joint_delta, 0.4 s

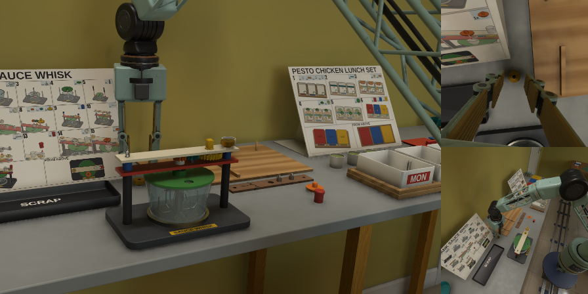R joints 75 42 86 0 53 30, 250 -835 918, 0 1 -100, -97 26 1, 45. Torso joints 22. Base. Camera 651 259 1303, -48 -83 -28, -87 48 6

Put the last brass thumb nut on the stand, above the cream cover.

R500507509499481501500 B500500500
